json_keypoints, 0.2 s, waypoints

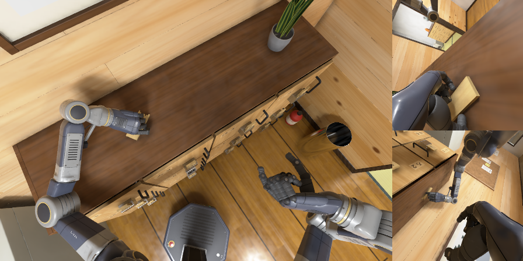R 428 -88 1538, 80 57 -19, -59 80 -11, 39, tips 15 10 125, 15 83 125, 6 44 75, -10 41 66, -21 39 60. L 526 349 1277, 40 -7 -91, 18 98 0, 34, tips 15 -13 109, 15 -80 110, 6 -44 74, -10 -40 66, -22 -39 60. Camera 326 88 2035, 28 5 -96, 21 -98 1
{"right": {"points": [332.4, -156.5, 1560.9, 445.8, -111.6, 1541.5, 410.9, -64.7, 1535.0], "thumb": [15.0, 9.6, 124.5], "index": [15.1, 83.1, 125.4], "middle": [6.2, 43.7, 74.5], "ring": [-9.8, 40.5, 66.3], "little": [-20.8, 38.8, 59.6]}, "left": {"points": [477.5, 358.0, 1386.5, 530.5, 375.6, 1277.0, 521.0, 322.7, 1277.1], "thumb": [14.9, -13.2, 109.4], "index": [15.5, -80.4, 110.1], "middle": [6.0, -43.6, 74.4], "ring": [-9.7, -40.2, 66.0], "little": [-21.5, -39.0, 59.9]}}

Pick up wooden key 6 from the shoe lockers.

{"right": {"points": [332.3, -156.8, 1561.1, 445.7, -111.9, 1541.6, 410.8, -65.0, 1535.1], "thumb": [15.0, 10.0, 124.5], "index": [15.1, 83.2, 125.4], "middle": [5.4, 43.7, 74.1], "ring": [-9.9, 40.6, 66.6], "little": [-21.4, 38.7, 59.6]}, "left": {"points": [477.3, 358.0, 1384.7, 530.3, 375.6, 1275.2, 520.8, 322.8, 1275.3], "thumb": [15.2, -12.8, 109.6], "index": [15.3, -80.9, 110.5], "middle": [6.3, -43.6, 74.1], "ring": [-10.5, -40.2, 66.0]}}
